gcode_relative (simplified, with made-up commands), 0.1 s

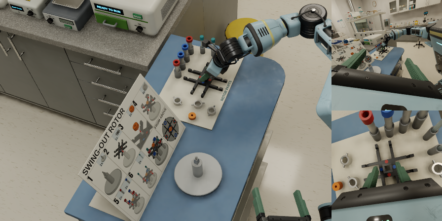R 558 -548 955, 46 -25 -85, -48 -88 0, 48. L 425 116 1226, 6 -100 -7, -93 -3 -37, 110. Base. Camera 616 591 2296, 7 -59 -81, -99 4 -11

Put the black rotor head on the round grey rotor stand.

T1 G91 G1 X0.2 Y0.0 Z-4.6
